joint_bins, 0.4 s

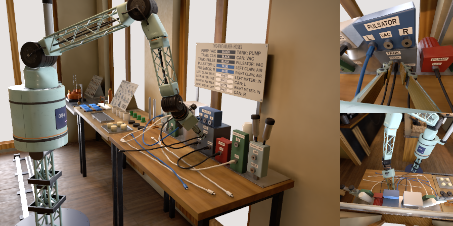R joints 9 65 101 -77 -45 44, 929 96 134, 43 64 -64, 59 -74 -34, 28. Torso joints 335. Base. Camera 948 -1480 639, -12 96 -24, 99 13 2

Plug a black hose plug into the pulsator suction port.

130 127 130 127 127 127 40 128 128 128 128
